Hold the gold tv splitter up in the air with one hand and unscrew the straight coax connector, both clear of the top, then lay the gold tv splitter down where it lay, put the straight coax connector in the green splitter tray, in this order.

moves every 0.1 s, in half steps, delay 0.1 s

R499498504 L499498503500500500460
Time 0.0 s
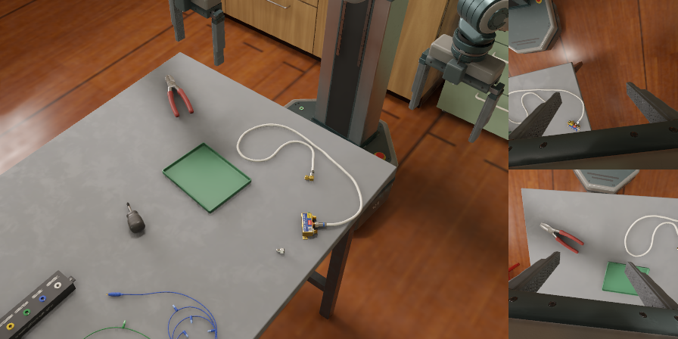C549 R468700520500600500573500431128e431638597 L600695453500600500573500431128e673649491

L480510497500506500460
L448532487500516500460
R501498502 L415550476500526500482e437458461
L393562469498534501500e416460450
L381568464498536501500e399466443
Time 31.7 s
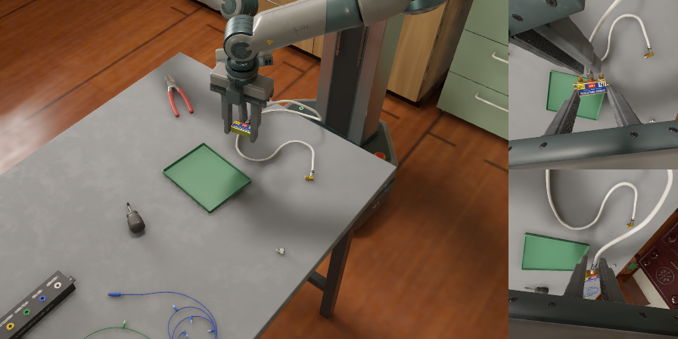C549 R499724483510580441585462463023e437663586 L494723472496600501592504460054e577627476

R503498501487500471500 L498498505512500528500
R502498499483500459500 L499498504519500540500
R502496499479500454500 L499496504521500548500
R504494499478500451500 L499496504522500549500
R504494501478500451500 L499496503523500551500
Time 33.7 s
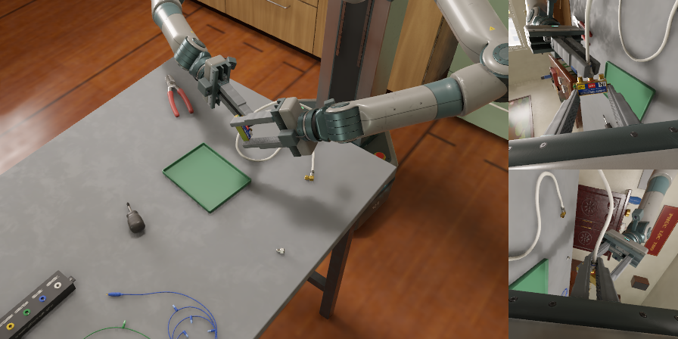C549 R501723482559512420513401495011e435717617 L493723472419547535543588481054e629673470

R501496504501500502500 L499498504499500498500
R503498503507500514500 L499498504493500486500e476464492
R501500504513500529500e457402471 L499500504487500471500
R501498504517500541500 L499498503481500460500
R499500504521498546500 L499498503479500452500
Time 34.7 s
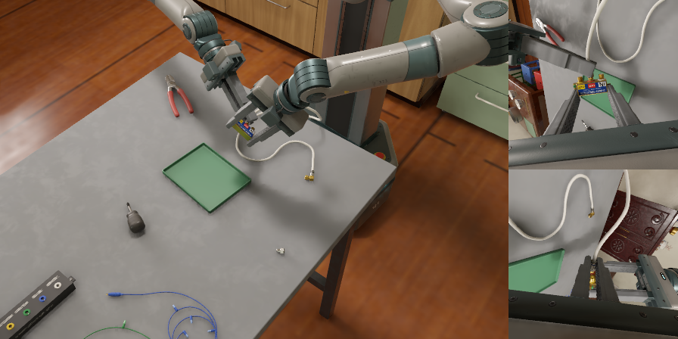C549 R500724482542555427558422474011e427686605 L493723473453586521579552466054e609645468

R497500503520498550500 L504498499476498451500e388420519
R497500503520498548500 L504498499476498451500
R497500503520498548500 L504496499476498451500
R496500508520500548500 L502498499478500451500
R497498510520500548500 L502496499479500452500
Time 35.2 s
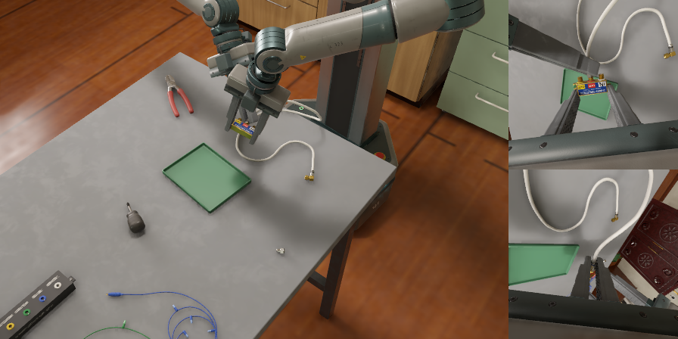C549 R500724482519575437580450465011e432670592 L494724472485599507591517461054e587630472

R497498510515500535500 L502496499483500466500
L502496499489500481500
R501498508
L501496497
R500498506501500502500
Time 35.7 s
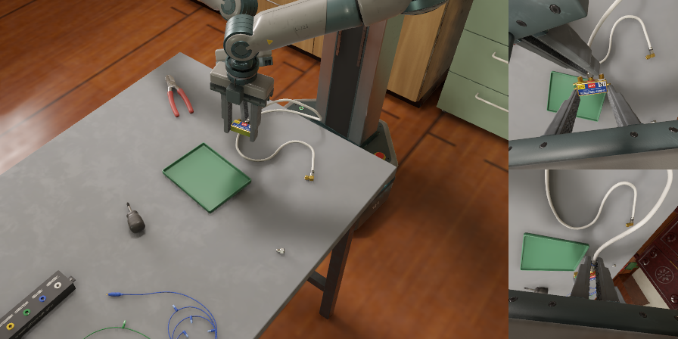C549 R499724483510580441585462463011e437663586 L494724473497600502592503461054e577627476

hold
R500498506
R500498506500500500512
hold
hold
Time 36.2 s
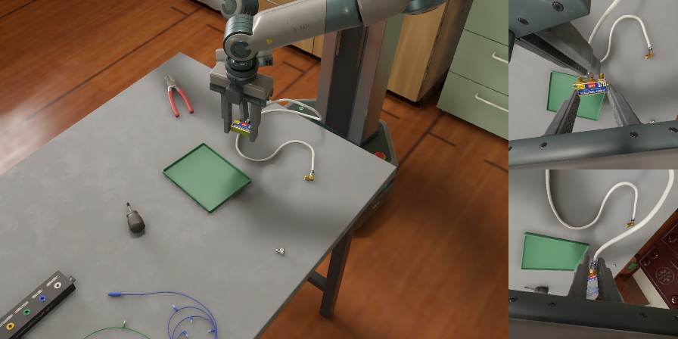C549 R499724483510580441585463463023e437663586 L494723472497600501592503460054e577627476

hold
R503496501497500492500 L499498504503500508500
R504496501492500477500 L499498504510500522500
R504498501485500465500 L499498504515500535500e579530471
R503498501482500456500 L499498504520500544500
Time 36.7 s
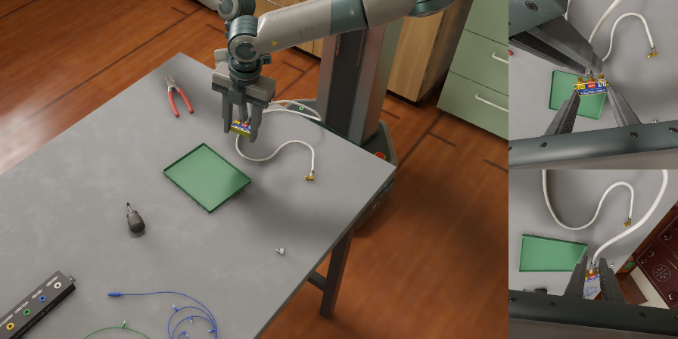C549 R500724483517577439581454464023e434667590 L494724472488599505591513460054e583629474

R502496499479500452500 L498496505521500548500
R502494499478500451500 L498496505522500549500
R502494499475500449500 L498496505522500549500
R503494501477500449500 L499496503523500551500
R503496501478500451500 L499496503523500551500e595582487
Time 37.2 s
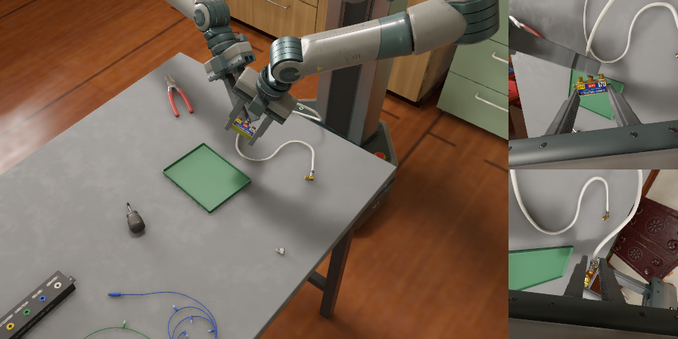C549 R501724482542555428558423474023e428683602 L493723473454586520579551465054e604641468

R503494501478500451500 L499496503523500551500
R503494501478500451500 L499494503522498549500
R501492502477500449500 L499494503522498549500
R500492500476500451500 L499494503520498550500
R500492500476502451500 L499496503520500550500
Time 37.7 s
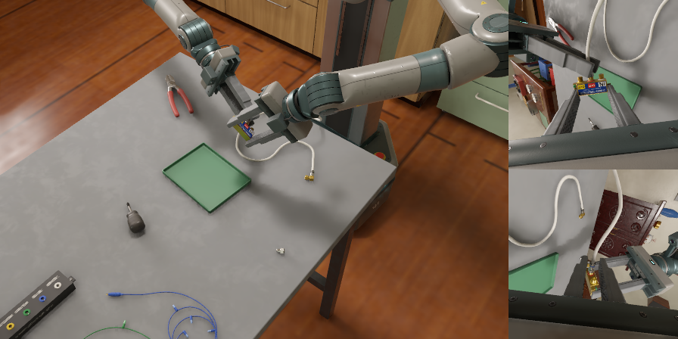C549 R501723482556530423531406486023e428698612 L493723473430565530559576475054e622659468

R498494501481502458500 L501496502518500543500
R499496504487502471500 L500496500513500529500
R498496505
hold
R501496504497500499478
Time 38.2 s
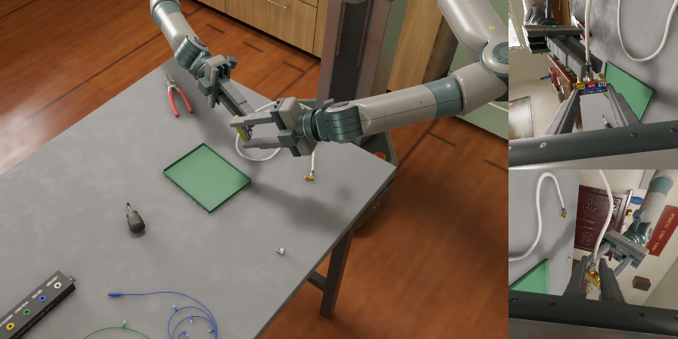C549 R501723482559513420513401494023e435716617 L493723472419547535543588481054e628672469

hold
L501498504
hold
R501498504503500508500 L499498504497500492500
R501498504509500520500e467426478 L499498504490500478500
R501498504515500535500e454384466 L499498504483500466500
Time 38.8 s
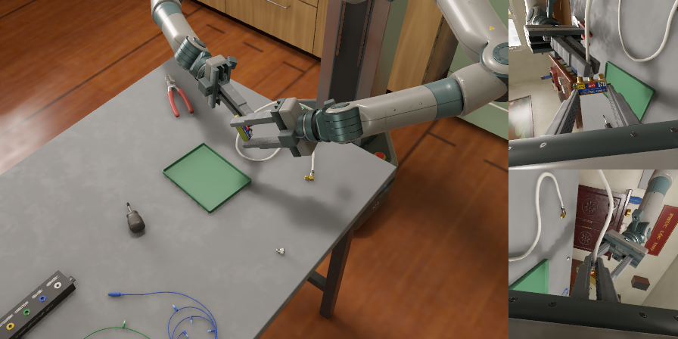C549 R501723482558515420516402493010e433712616 L493723472421550535546586480054e627670469

R499500504518498544500 L501498504479498454500
R499500503520498550500 L501500502478498451500e426392491
R499502503522498549500 L503500501478498451500
R499502503522500549500 L502500499478500451500
R499502503520500550500 L502500499478498451500e402408506
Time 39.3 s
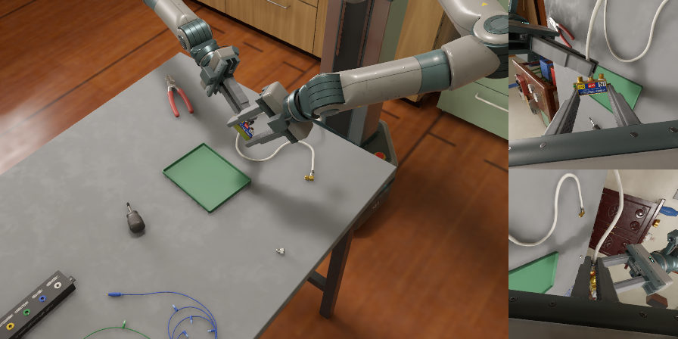C549 R500724482549544425546414480010e427692608 L493723473441577526570564469054e615650467

R496500501520500550500 L502500499478498451500
R496500501520498550500e514410438 L504498499478498451500
R497498503520498550500 L504498499478498451500
R497500503520498550500 L504498499478498451500
R496498506520500550500 L502498499478498451500e378440534
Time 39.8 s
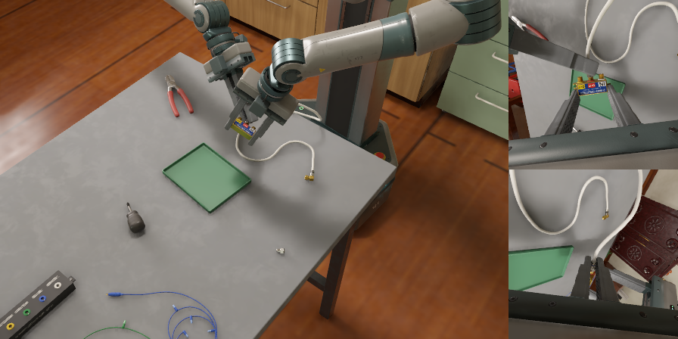C549 R500724482529568433572438469010e430675596 L494724472471595513587531462054e594634470

R497498510520500548500 L503498501478500451500
R498498511517500541500 L503496501481500458500e393472533
R499498509512498528500 L502496499486500473500
hold
R500498506
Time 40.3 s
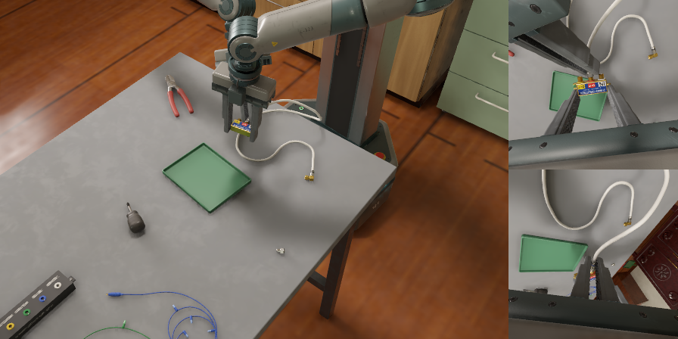C549 R499724483511580441585462463010e437663586 L494723473496600503592505461054e577627476

hold
hold
R501498508500500500512
hold
hold
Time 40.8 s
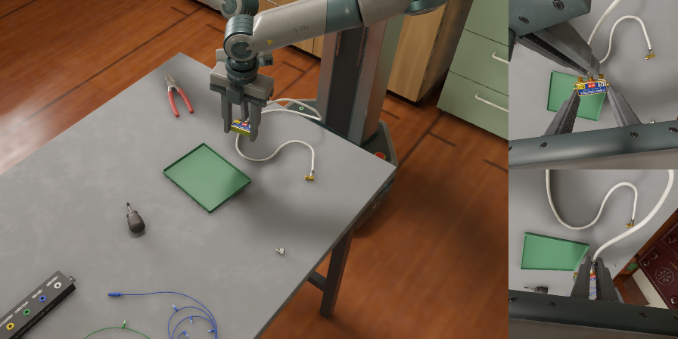C549 R499724483510580441585463463022e437662586 L494724472497600502592503461054e577627476

R501496502
R501496502499500496500
R502496499495500485500 L499498504505500513500
R502498499487500471500 L498498505512500528500
R502498499483500459500 L499498504519500540500
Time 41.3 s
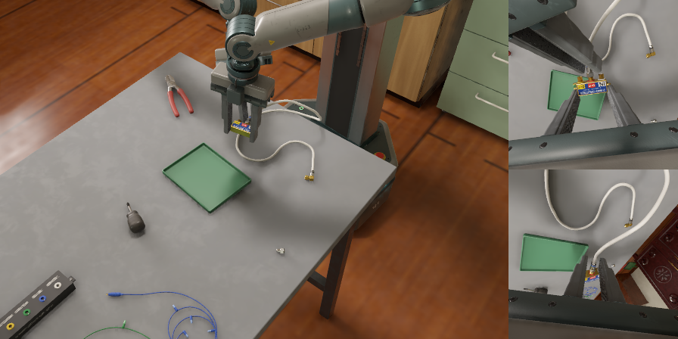C549 R500724483515578439583457464022e435665589 L494724472491600503591509460054e580628475

R502498499479500452500 L499498504521500548500
R504494499478500451500 L499496504522500549500
R503496501478500451500 L499496504523500551500
R503494501478500451500 L498496505522500549500
R503494501478500451500 L498496505522500549500
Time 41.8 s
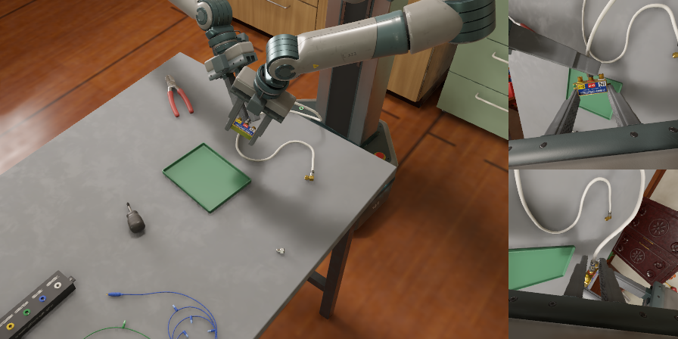C549 R500724483538560430563428472022e428682601 L494724473460590518582544464054e603641468

R503494501478500451500 L497496503520500550500
R501494502478500451500 L499494503522500549500e583586495
R501494502478500451500 L499494503523500551500
R501492502477500449500 L499494503523498551500
R500494500478502451500 L499496503520498550500
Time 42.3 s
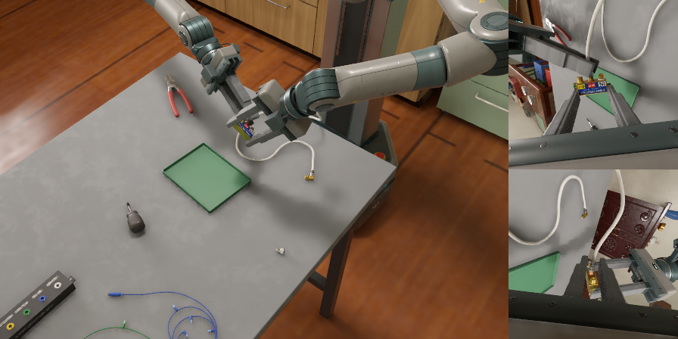C549 R501723482556530423532406486022e427696611 L493723473430564531559576475054e620658467

R500494500479502452500 L501496502520498548500
R499494503483502464500 L500496500516498537500
hold
R499494504 L501494502503500509500
R501496504497500497478 L499496504
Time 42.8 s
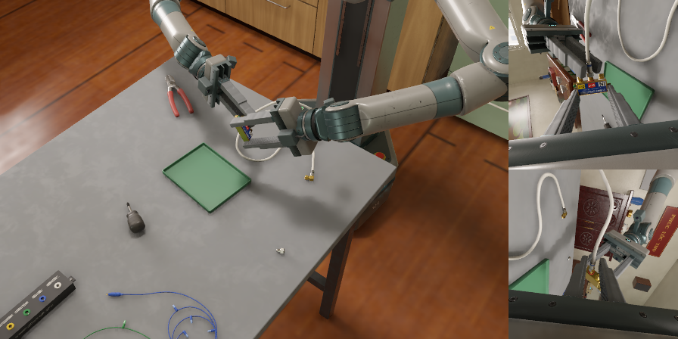C549 R501722482559513420513401494022e435716617 L493723472419547535543588481054e628672469

hold
hold
hold
R501496502501500502500 L499498504499500498500
R501498504505500513500 L499498504493500486500
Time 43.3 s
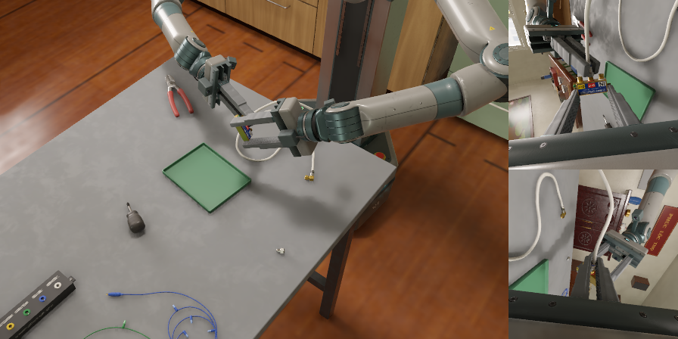C549 R501723482559513420513401494011e435716617 L493723472419548535544588481054e628672469

R501500504513500529500e455398470 L499498504487500471500
R501500504517500541500e463410473 L499498504481500460500e444406486
R499500504521498548500e462372454 L501498502479500454500
R499500503522498549500 L501500502478498451500
R499500503520498550500 L502498499478498451500
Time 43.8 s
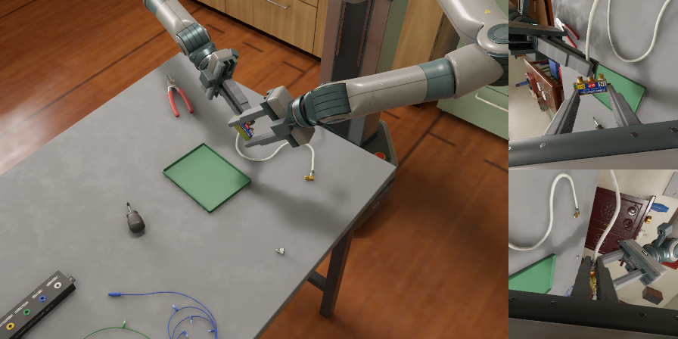C549 R501723482553535423537408484011e427696611 L493723473434569529563572472054e620656467

R499500503520500550500 L502500499477498449500
R498500501520500550500 L502500499478498451500
R496500501520500550500 L502498499478498451500e394418513
R497500503520498550500 L504498499476498451500
R497498503520498548500 L504498499476498451500
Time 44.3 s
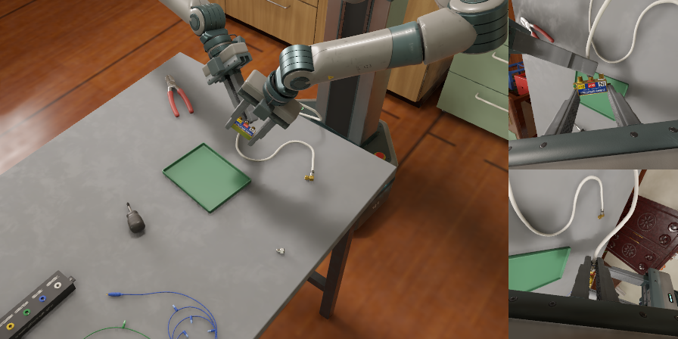C549 R500724483534564431568433470011e428680600 L494724473465592515585539463054e601639469

R497498503520500548500 L504496499478498451500
R496498506520500548500e538414433 L504498499478500451500
R497498510520500548500 L502498499479500452500
R497498510515500535500 L502496499483500466500
hold
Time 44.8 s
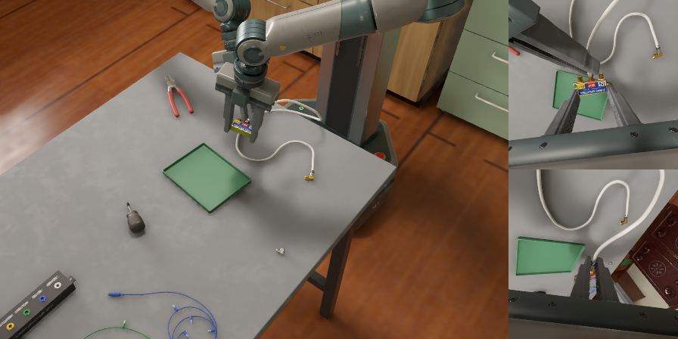C549 R500724483511579440584460463011e436664587 L494724473495600503592506460054e579628475

R499498509503498508500
L501496497497500497500
L501496497497500499500
R500498506
R500498506500500500512
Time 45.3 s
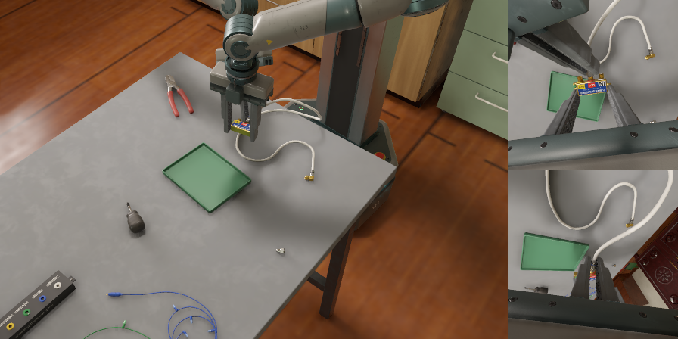C549 R499724483510580441585462464011e436662586 L494723473497600502592503461054e577628476

hold
hold
hold
R501496502497500492500 L499498504503500508500
R503496501493500479500 L499498504508500523500
R502498499485500465500 L498498505515500535500
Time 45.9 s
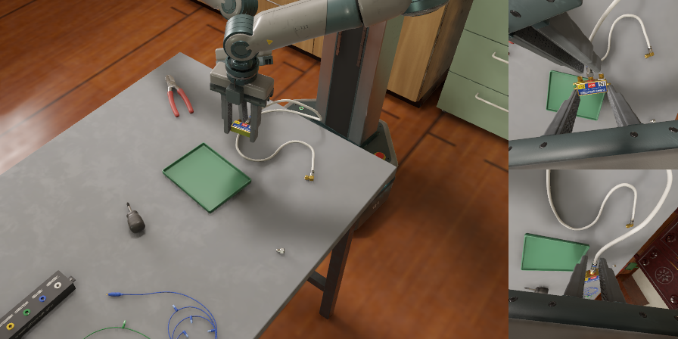C549 R500724483513579440584459464023e435664588 L494723472493600503592507460054e579628475

R504498499482500456500 L499498503520500544500e599544468
R504496499479500452500 L499496503521500548500
R503494501478500451500 L499496503522500549500
R503494501478500451500 L498494505523500551500
R503496501478500451500 L498496505522500549500
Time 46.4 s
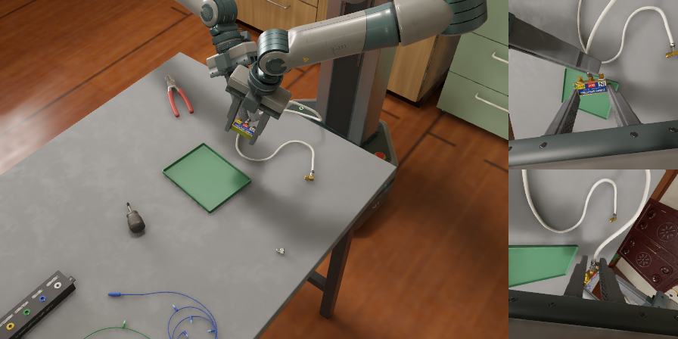C549 R500724483536563431566431471023e428679600 L494723472463591516584541464054e601638469

R502494499477500449500 L498496505522500549500
R503494501477500449500e493572551 L498496505522500549500
R501494502477500449500 L499496503520500550500
R501494502478500451500 L499496503521500552500
R500494500478502451500e523606541 L499496503520498550500
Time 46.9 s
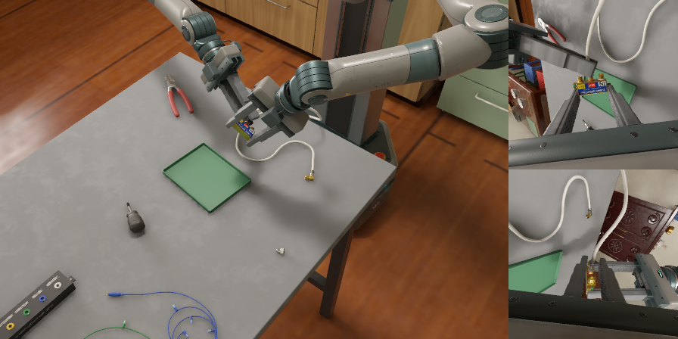C549 R501723483552539424541410482023e427694610 L493723473437573527567568471054e619656467

R500492500479502452500 L499496503522498549500
R499494503481502458500 L500494500519498542500
R498494505485502471500 L502494499513500529500
hold
R501494504
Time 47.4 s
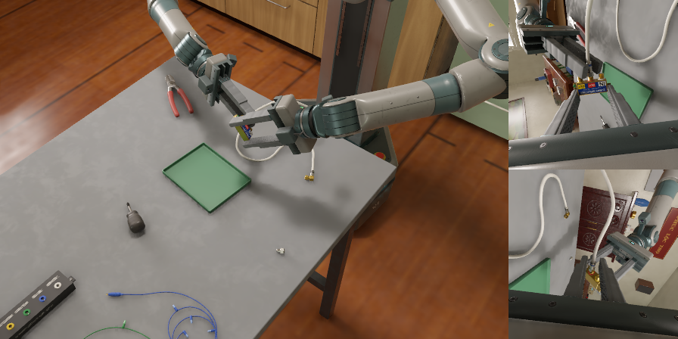C549 R501723482559513420514401493023e434716617 L493723472419548535544588481054e628672469

R501496504497500499478 L499498504
hold
hold
hold
R503496503502500506500 L499498504498500494500
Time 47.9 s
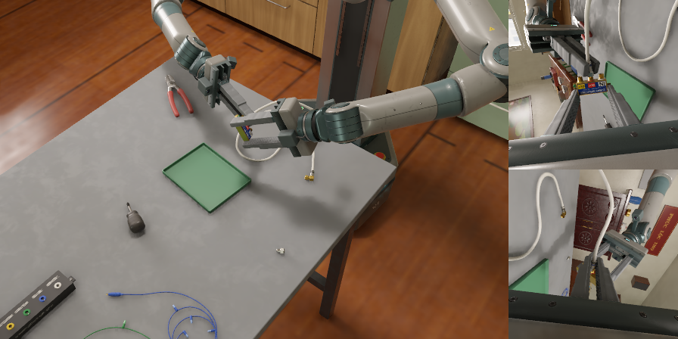C549 R501723482559512420513401494011e435717617 L493723472419547535543588481054e628673470

R503498503509500518500 L499498504491500480500e473452491
R503498503514500533500 L499498504483500466500
R501498504518498544500e447336449 L499498503480500456500
R499500504522498549500 L499498503479498452500e428392490
R499502504522498549500 L501500502478498451500
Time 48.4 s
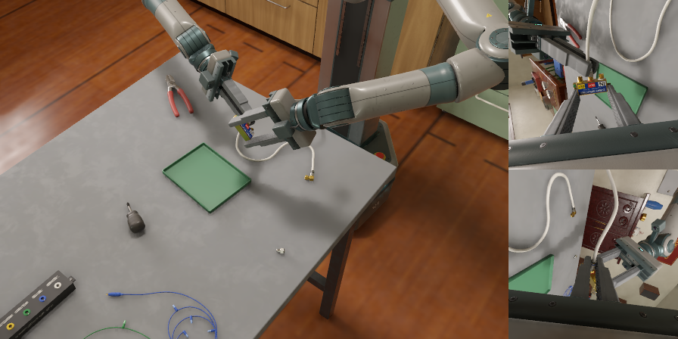C549 R500723483553535423537408484011e426694611 L493723473433569529563573472054e621659468

R501500502522498549500 L503500501478498451500
R501500502520498548500 L502500499478498451500
R499500503520500550500 L502498499478498451500
R499500503520500550500e517414441 L502498499478498451500e391418516
R497500503520498550500 L504498499476498451500
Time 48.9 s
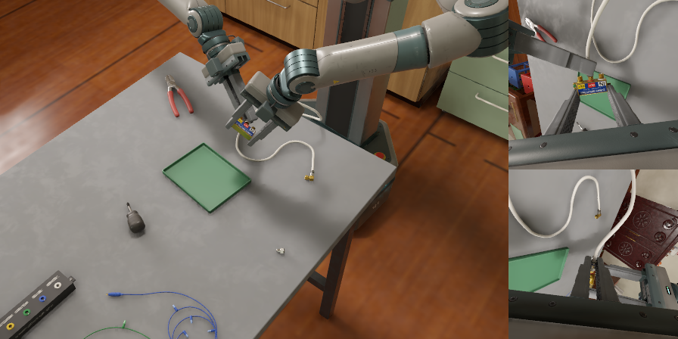C549 R500724483538559429562427472011e428679602 L494724473458589519581546464054e604640468

R497500503520498548500 L502498499476498451500
R498500505520498548500 L504496499476498451500
R498500507520498550500 L502498499478498451500
R497498510518500544500 L502496499480498456500
R499498509513500529500 L502496499485500471500
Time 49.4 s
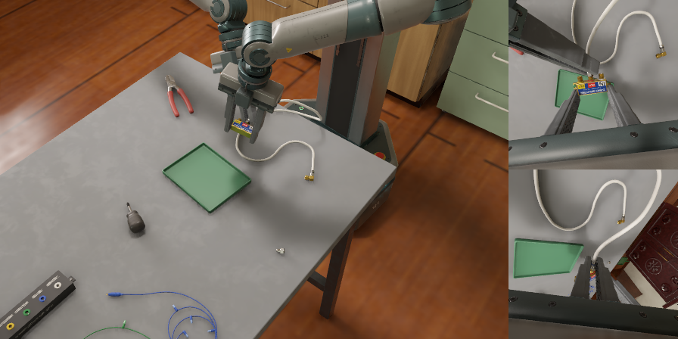C549 R500724483515578439583456464011e435662588 L494724473490599505591511461054e581629474

hold
L501496497496500495500
hold
hold
R500498506500500500512
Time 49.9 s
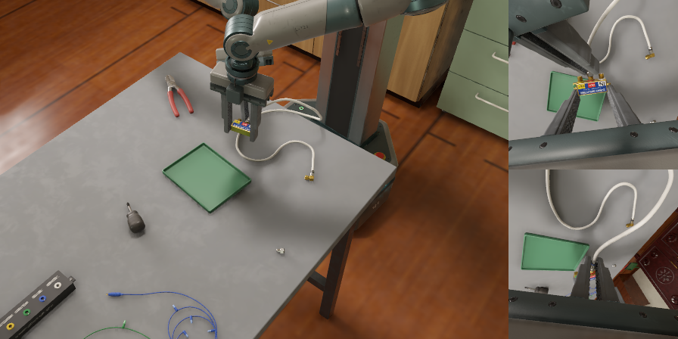C549 R500724483510580441585463463011e437659586 L494724473497600502592504460054e577627476

hold
hold
hold
R501498504499500498500
R503498501495500487500 L499498504505500513500
R503498501488500472500 L499498504512500528500e560520478
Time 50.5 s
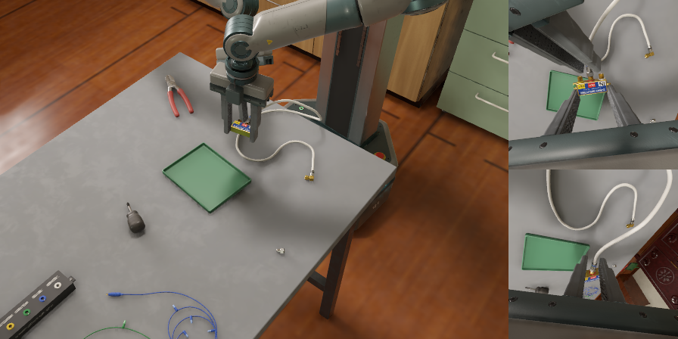C549 R500724484511580441585461463023e436660587 L494723472496600502592505460054e577627476

R502498499483500459500 L499498504517500541500
R502496499479500454500 L499496504521500546500
R504496499478500451500 L498496505522500549500
R504494501478500451500 L497496503522500549500
R503496501478500451500 L497496503522500549500
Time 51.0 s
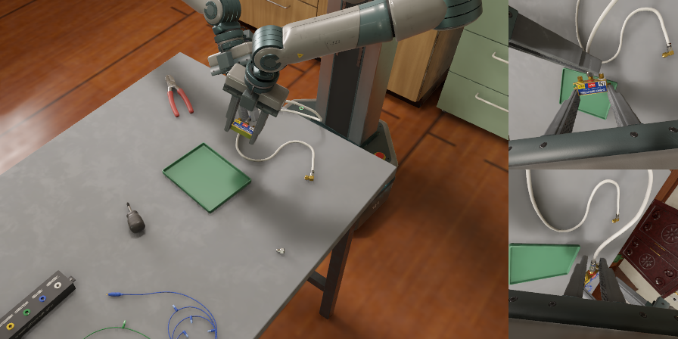C549 R500724483530567433571437469023e429675598 L494724472470594513587533462054e598636470

R503494501478500451500 L499496504522500549500
R503494501477500449500 L499496504522500549500
R503494501477500449500e491562546 L499496504522500549500
R501494502476500451500e497558539 L499496503523500551500
R500494500476500451500e508582540 L499496503523498551500
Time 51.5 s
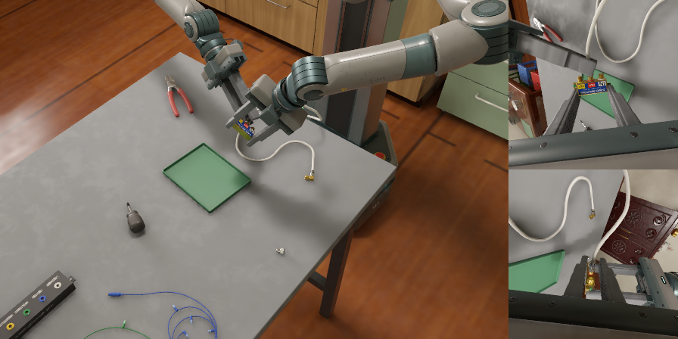C549 R501723483550543425544413480023e426689609 L493723473441576526570565470054e617653467

R500494500478500451500e531630544 L499494503520498550500
R500492500479502452500 L501494502520498548500
R499492503482502462500 L500494500516500537500
hold
L500496500504500511500
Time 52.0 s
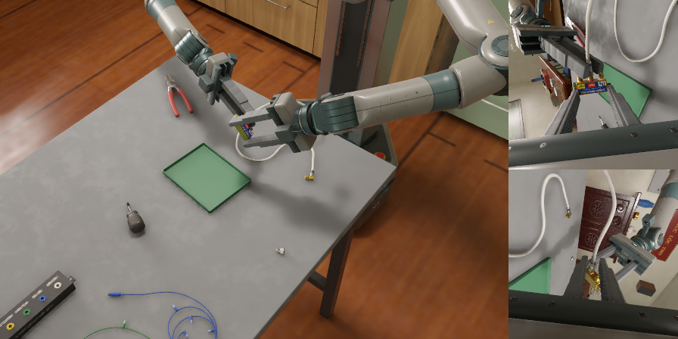C549 R501723482559515420516402492023e433713617 L493723473421550534546587480054e628671469

R499496504497500497478
hold
R501498504
hold
hold
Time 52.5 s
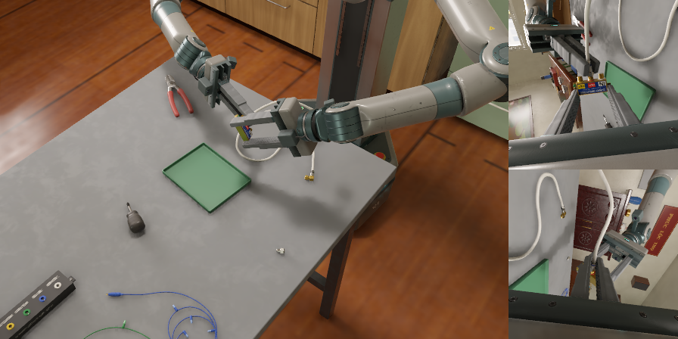C549 R501723482559512420513401494011e434716617 L493723472419547535543588481054e628672469

R503498503504500511500 L499498504496500489500
R501500504511500526500e461410474 L499498504489500474500e466436489
R501498504516498539500 L499498504482500462500
R499500504521498546500e462370454 L499498504479498454500
R499500504522498549500 L501498502478498451500
